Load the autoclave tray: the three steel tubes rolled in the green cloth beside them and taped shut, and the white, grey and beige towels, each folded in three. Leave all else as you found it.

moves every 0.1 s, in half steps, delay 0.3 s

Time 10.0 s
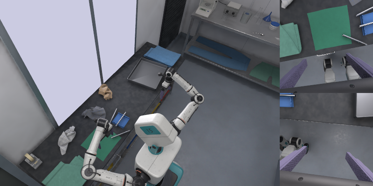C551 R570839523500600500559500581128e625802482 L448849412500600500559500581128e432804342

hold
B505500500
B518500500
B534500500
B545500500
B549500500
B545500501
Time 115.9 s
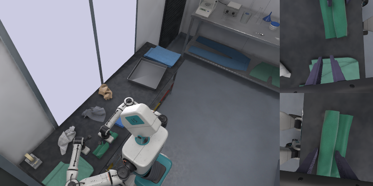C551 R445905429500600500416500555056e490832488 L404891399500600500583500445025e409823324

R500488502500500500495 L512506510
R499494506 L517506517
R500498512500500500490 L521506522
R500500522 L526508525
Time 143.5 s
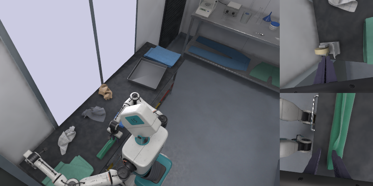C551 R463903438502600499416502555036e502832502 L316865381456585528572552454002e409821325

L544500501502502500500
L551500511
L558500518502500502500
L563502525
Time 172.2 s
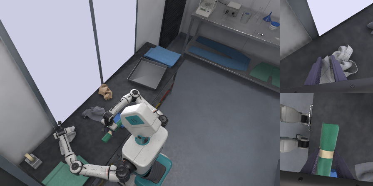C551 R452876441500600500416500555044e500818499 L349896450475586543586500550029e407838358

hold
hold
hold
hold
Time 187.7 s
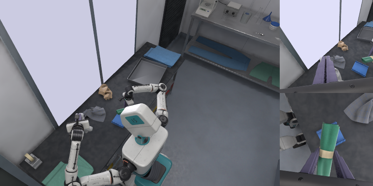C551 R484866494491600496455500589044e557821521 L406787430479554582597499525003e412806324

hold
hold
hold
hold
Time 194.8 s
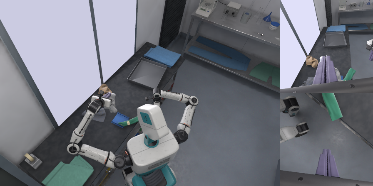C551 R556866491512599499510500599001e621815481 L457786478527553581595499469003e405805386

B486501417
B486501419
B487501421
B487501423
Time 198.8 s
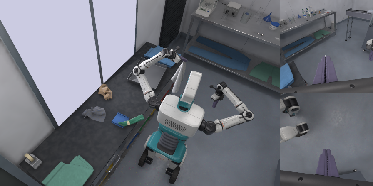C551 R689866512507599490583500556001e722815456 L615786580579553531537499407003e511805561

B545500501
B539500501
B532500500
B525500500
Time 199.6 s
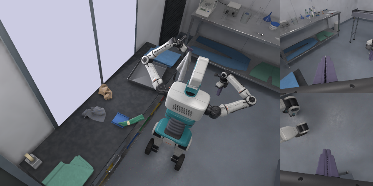C551 R707866546507599490583500556001e740815490 L634786614579553531537499407003e529805595

B499500510
B500500518
B501500525
R498500502 B501500531
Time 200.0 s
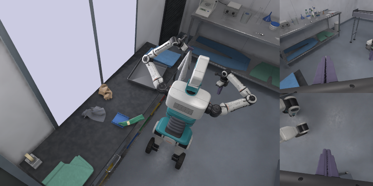C551 R708866549507599490583500556001e742815493 L634786617579553531537499407003e530805597

L498500500 B500500537
B500500543
L498500500 B500500549
B500500555
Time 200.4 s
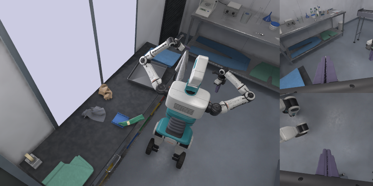C551 R704866556508599490579500562001e741815503 L625786618576553537544499410003e523805591

B500500560
B500500564
B500500568
L498500500 B500500573
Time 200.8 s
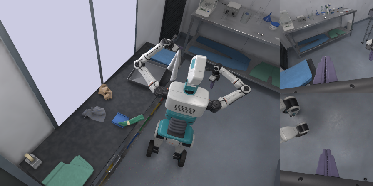C551 R693866569509599492569500573001e738815522 L606786619570553548557499418003e509806577

L498500500500498500500 B500500576
R498500502 B500500578
B500500580
R500500500 B500500582
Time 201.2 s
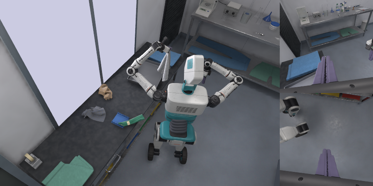C551 R675866585511599493552500585001e729815548 L580786616559553561572499431003e493806555

B500500584
B500500584
B500500584
B500500583
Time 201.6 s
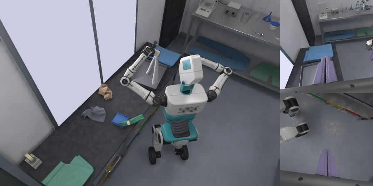C551 R650866598512599496530500595001e711815575 L550786605542553574587499451003e481806525

B500500581
B500500579
B500500577
B500500575
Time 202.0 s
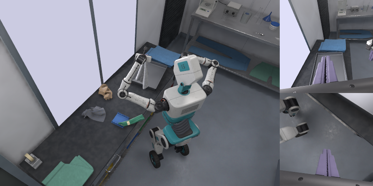C551 R621866605513599499505500600001e686815599 L523786586522553582597499475003e476806491

B500500571
B500500567
B500500563
B500500558
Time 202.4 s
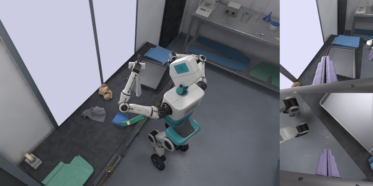C551 R594866605512599502481500598001e658815614 L503786563502553585600499498003e480806460

B500500552
R502500500 B500500547
B500500541
L500498502 B500500534
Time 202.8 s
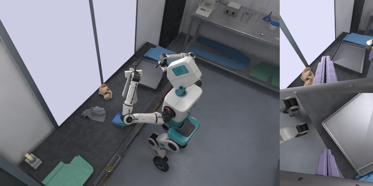C551 R572866600512599505462500593001e634815621 L491786541485553584598499518003e488806435

B500500528
L502500502 B500500522
B500500515
R502500502 B500500507
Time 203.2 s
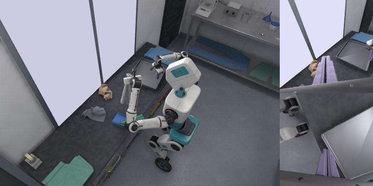C551 R559866594511599506451500587001e617815623 L485786526475553581595499530003e496806420

L500500502 B505500502
B517500500
B531500501
B538500501
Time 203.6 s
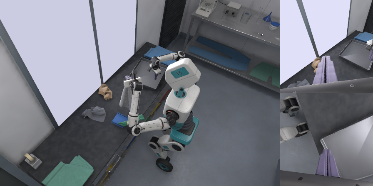C551 R554866592511599507447500585001e611815623 L484786520471553580594499535003e500805415

B534500501
L502498498500502500500 B520500501
hold
hold
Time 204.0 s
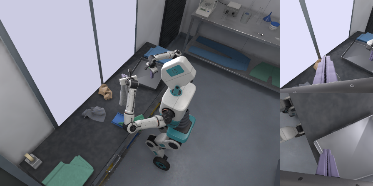C551 R544866597510599507447500585001e601815629 L474786526471553580594499535003e490805421

L502498498
hold
hold
hold
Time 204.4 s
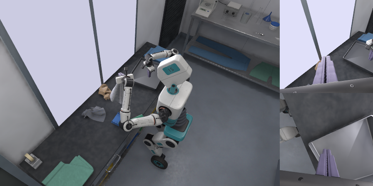C551 R540865600510599507446500584001e596815632 L470786528471553580594499534003e486806423

hold
hold
hold
hold
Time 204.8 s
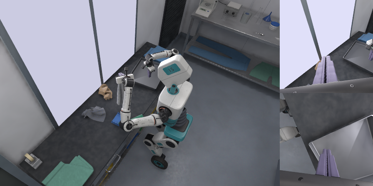C551 R540866600510599507446500584001e597815632 L470786528471553580594499534003e486806423

hold
hold
hold
hold
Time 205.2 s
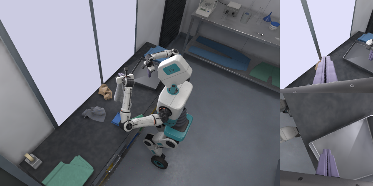C551 R540866600510599507447500584001e597815632 L470786528471553580594499534003e486806423

hold
hold
hold
hold
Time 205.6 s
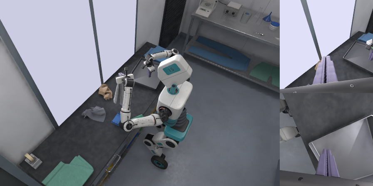C551 R540866600510599507447500584001e597815632 L470786528471553580594499534003e486806423

hold
hold
hold
hold
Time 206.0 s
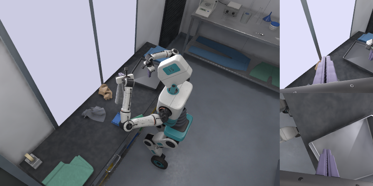C551 R540866600510599507447500584001e597815632 L470786528471553580594499534003e486806423

hold
hold
hold
hold
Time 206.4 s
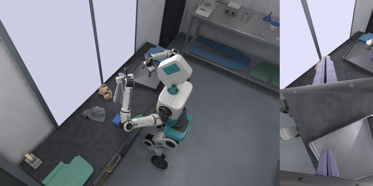C551 R540866600510599507447500584001e597815632 L470786528471553580594499534003e486806423

hold
hold
hold
hold
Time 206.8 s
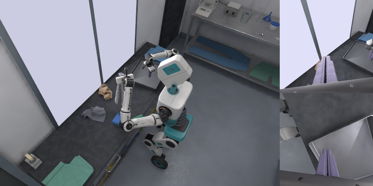C551 R540866600510599507447500584001e597815632 L470786528471553580594499534003e486806423

hold
hold
hold
hold
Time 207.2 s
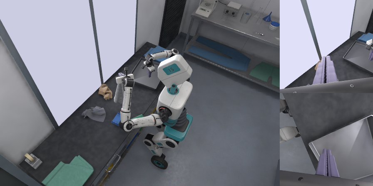C551 R540866600510599507446500584001e597815632 L470786528471553580594499534003e486806423

hold
hold
hold
hold
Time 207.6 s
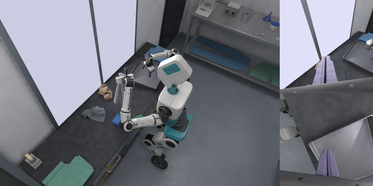C551 R540866600510599507446500584001e597815632 L470786528471553580594499534003e486806423

hold
hold
hold
hold
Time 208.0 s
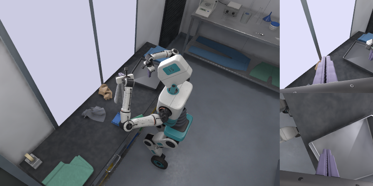C551 R540866600510599507447500584001e597815632 L470786528471553580594499534003e486806423

hold
hold
hold
hold
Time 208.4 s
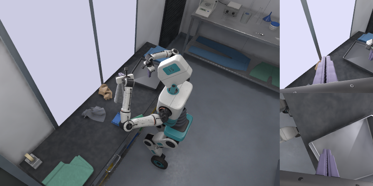C551 R540866600510599507447500584001e597815632 L470786528471553580594499534003e486806423

hold
hold
hold
hold
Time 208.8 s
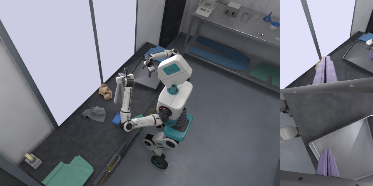C551 R540866600510599507447500584001e597815632 L470786528471553580594499534003e486806423

hold
hold
hold
hold
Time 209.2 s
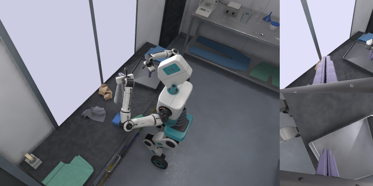C551 R540866600510599507447500584001e597815632 L470786528471553580594499534003e486806423

hold
hold
hold
hold
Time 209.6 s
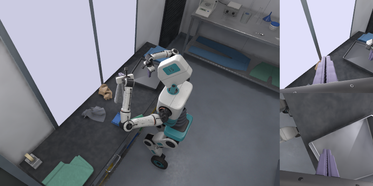C551 R540866600510599507447500584001e597815632 L470786528471553580594499534003e486806423

hold
hold
hold
hold
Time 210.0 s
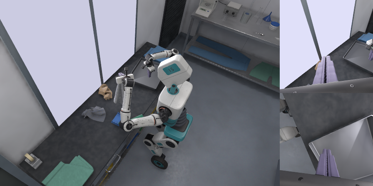C551 R540866600510599507447500584001e597815632 L470786528471553580594499534003e486806423

hold
hold
hold
hold
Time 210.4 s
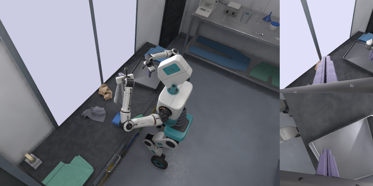C551 R540866600510599507447500584001e597815632 L470786528471553580594499534003e486806423

hold
hold
hold
hold
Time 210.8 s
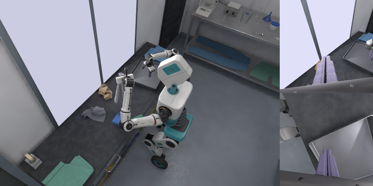C551 R540866600510599507447500584001e597815632 L470786528471553580594499534003e486806423

hold
hold
hold
hold
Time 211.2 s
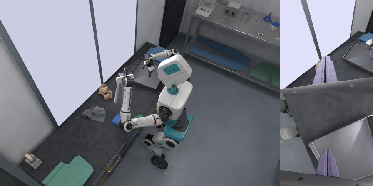C551 R540866600510599507447500584001e597815632 L470786528471553580594499534003e486806423

R494504477500500502509e492490497 L498500502
R486508451497500504518e481478491 L495500503
R481508434497502504500e466478486 L491500505
R480510426497502506528 L491498507
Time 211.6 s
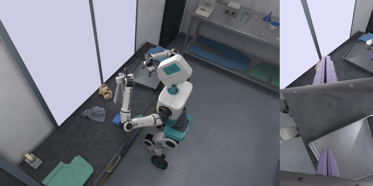C551 R540866600510599507447500584001e597815632 L470786528471553580594499534003e486806423

R478512417497502506500 L488498510
R477512411495502507521 L486498512
R473514406495502507500 L480498513
R474514402495502507509e439492467 L477496516
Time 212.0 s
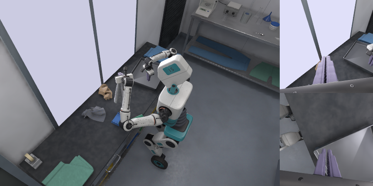C551 R536868587507600505447499585017e590811629 L468786529471553580594499534003e486805424

R472514402495502507500e436490461 L472496520
R472514404495502507509e438492459 L472496520
R471516408495502507500 L472496520
R470516412495502507510 L472498520
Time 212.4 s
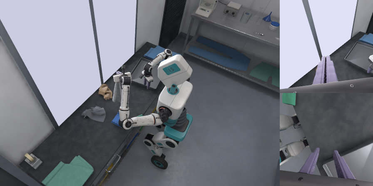C551 R531871566503600503449499586047e577810623 L464785532471553580594499534003e485805427

R473516418495500505500 L472496520
R474516425495500505500 L477496518
R475516433497502506500 L481496515
R474518437497502506500 L484498513
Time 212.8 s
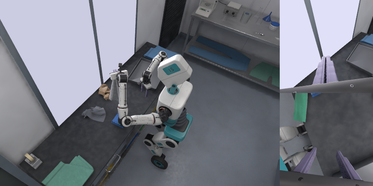C551 R525874546498600500450499587066e563809612 L458784536472553580594499534003e483804432

R474520437497500506500e465502454 L486498510
R472520436495500505500e468502452 L488498508
R472520438497500506500 L491498505
R474522441497500504503 L495498503
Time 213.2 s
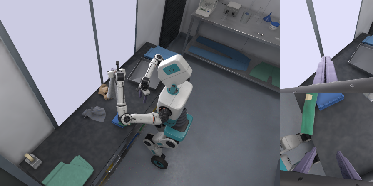C551 R520878530495600498451499587066e553810601 L453784540471553580594499534003e483803436

R474522441497500506500
R475522443
R475522445497502504500
R477520447497502504500
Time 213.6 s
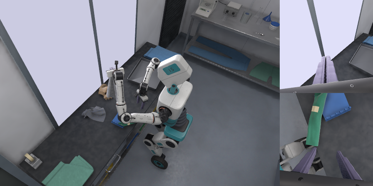C551 R515882516492600496451500587066e546811590 L451784541471553580594499534003e482803437

R477520454497500506500
R481518458
R482516460497500504500
R484514465
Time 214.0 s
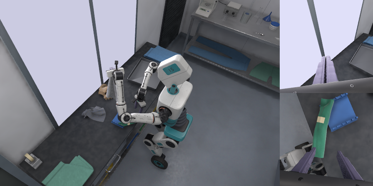C551 R509887504489599494452500588069e541814579 L451783541471553580594499534003e482803437

R488512474
R491508480500500502500
R494504489
hold
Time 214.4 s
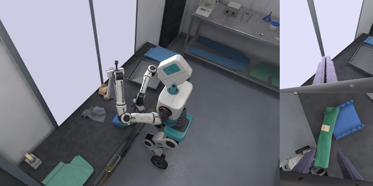C551 R506891495487599493452500588069e539817571 L451783541471553580594499534003e482803437

hold
hold
R500500502 L500500502
L499500504 B500500502
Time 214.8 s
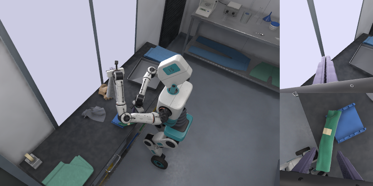C551 R504892493487599493452500588069e538818568 L451783541471553580594499534003e482803437

R501500504500502500500 L501500506 B500500505
R501500504 L503500507500502500500 B500500507
R499500506500502500500 L503500509 B500500509
R499500508500502500500 L504500513500502500500 B500500512
R500500512500504500500 L505500517500504500500 B500500514
